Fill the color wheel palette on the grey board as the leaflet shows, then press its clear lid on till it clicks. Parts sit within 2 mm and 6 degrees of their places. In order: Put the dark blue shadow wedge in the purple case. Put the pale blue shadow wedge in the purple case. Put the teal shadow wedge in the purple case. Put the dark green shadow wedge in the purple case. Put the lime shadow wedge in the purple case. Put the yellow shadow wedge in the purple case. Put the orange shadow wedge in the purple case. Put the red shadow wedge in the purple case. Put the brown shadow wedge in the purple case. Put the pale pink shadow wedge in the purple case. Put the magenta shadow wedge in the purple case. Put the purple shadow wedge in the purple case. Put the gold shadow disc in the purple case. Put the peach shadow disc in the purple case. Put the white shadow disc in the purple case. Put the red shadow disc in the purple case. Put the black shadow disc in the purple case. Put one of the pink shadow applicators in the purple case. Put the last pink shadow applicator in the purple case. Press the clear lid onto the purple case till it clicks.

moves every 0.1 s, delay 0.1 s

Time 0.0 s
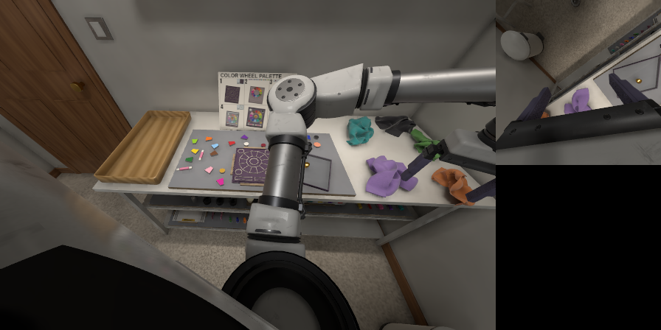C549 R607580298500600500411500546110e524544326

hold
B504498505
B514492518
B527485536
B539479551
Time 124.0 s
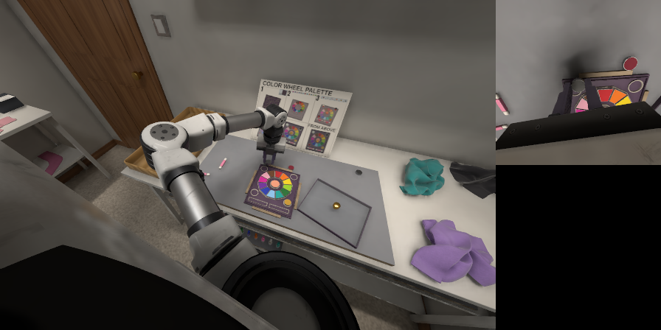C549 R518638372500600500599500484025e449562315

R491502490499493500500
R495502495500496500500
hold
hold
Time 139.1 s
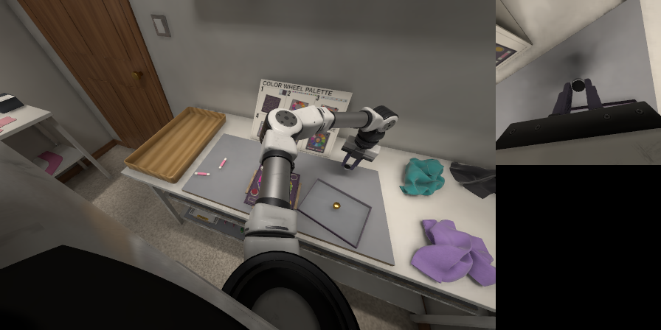C549 R603637366500600501581500441025e521568337

R435498494
R435500494499501500500
R435501494
R439505494
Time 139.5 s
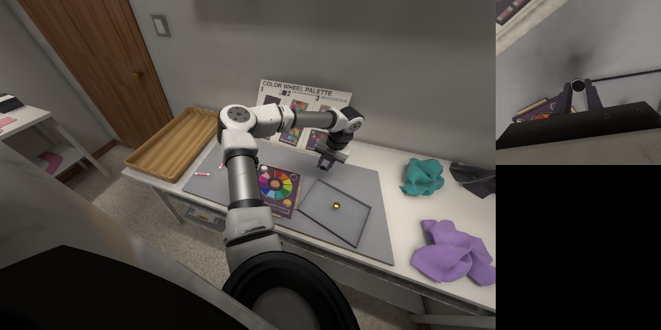C549 R573636363500600500580500440025e487564334

R445509494
R457512495
R468512497
R481509499
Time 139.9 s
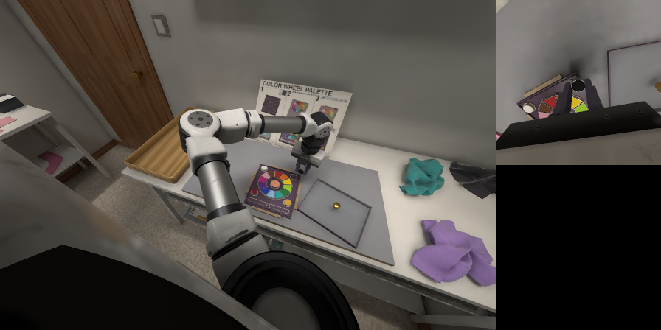C549 R554640361500600500580500440025e471565328

R490506499
R496503500500501501500
hold
R500500500500500500500
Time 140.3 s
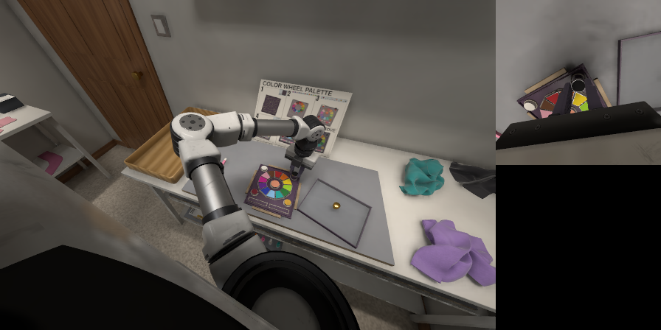C549 R551642361500600500580500440025e469565327

hold
hold
hold
R500504500
R500507500
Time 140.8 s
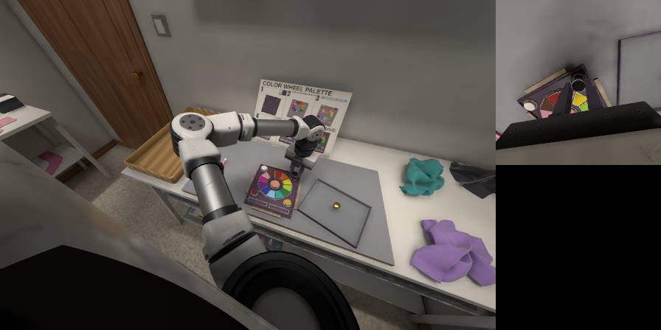C549 R551642360500600500580500440025e469565327

R500509500
R500508500
R500506500
R500504500
